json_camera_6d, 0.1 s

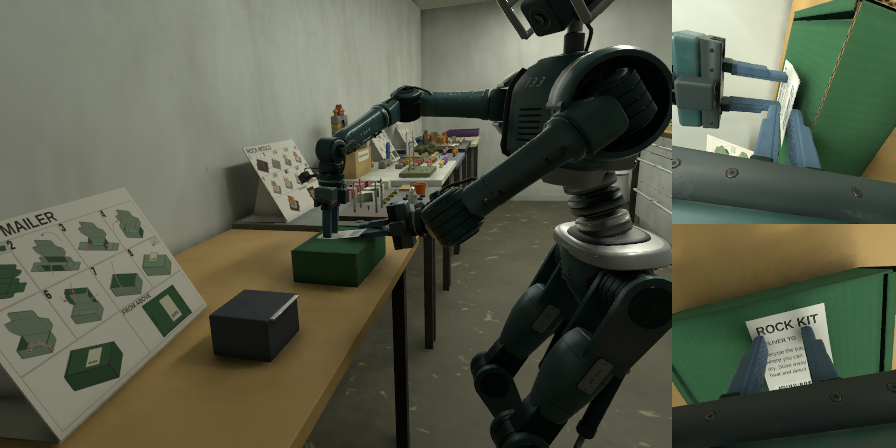R -14 18 1197, -1 97 26, 36 -24 90, 36. L 73 16 1169, -91 14 39, 22 96 17, 10. Base. Camera 393, -6 -97 -24
{"right": {"position": [-0.014, 0.018, 1.197], "rotation": [-0.934, -0.099, 0.342, 0.356, -0.241, 0.903], "gripper": 0.036}, "left": {"position": [0.073, 0.016, 1.169], "rotation": [0.349, -0.239, 0.906, 0.217, 0.961, 0.170], "gripper": 0.010}, "base": [0.000, 0.000, 0.000]}

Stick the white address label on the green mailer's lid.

{"right": {"position": [-0.014, 0.023, 1.199], "rotation": [-0.934, -0.099, 0.343, 0.357, -0.241, 0.903], "gripper": 0.036}, "left": {"position": [0.091, 0.013, 1.161], "rotation": [0.347, -0.239, 0.907, 0.219, 0.961, 0.169], "gripper": 0.010}, "base": [0.000, 0.000, 0.000]}
